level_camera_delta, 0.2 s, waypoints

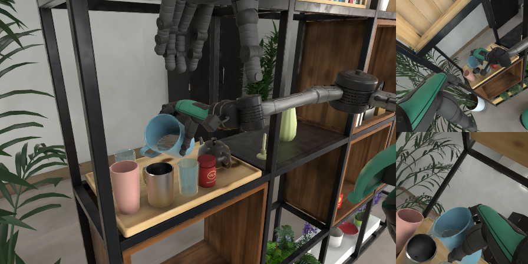R -71 236 621, -55 78 31, -61 -62 49, 88, tips 15 -9 124, 20 97 126, 4 92 126, -13 90 123, -28 91 108. L 22 35 321, 0 100 0, 60 0 -80, 96, tips 15 12 123, 21 -106 124, 4 -106 125, -13 -107 122, -28 -104 102. Camera 429, 0 35 94, 100 0 0

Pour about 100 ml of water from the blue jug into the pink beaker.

R500500498504500498485t500546501i501486502m500480498r500497500l500500500 L500500500
